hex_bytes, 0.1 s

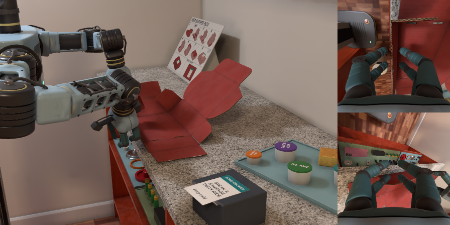R -143 446 1081, -11 82 56, -56 -52 64, 16, tips 19 -16 131, 19 16 131, -19 16 131, -19 -16 131. L -166 429 1329, 11 99 4, 95 -12 28, 24, tips 19 20 131, 19 -21 131, -19 -20 131, -19 21 131. Base. Camera 1389, -1 33 94, 100 3 0

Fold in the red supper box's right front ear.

800800800800800800DA6800800800800800800800800800800800800800802859800800800DE18007EF8008008108008008108008007F0800800800800
